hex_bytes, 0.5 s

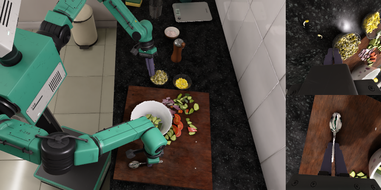R 28 990 295, -5 100 -1, -14 0 99, 6. L 47 983 734, 18 88 -43, 75 -41 -52, 4. Camera 1021, 0 85 53, 100 0 0

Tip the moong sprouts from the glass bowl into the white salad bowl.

82F7ED7178117FE606F4F70995E64E83B7A98A6FC9
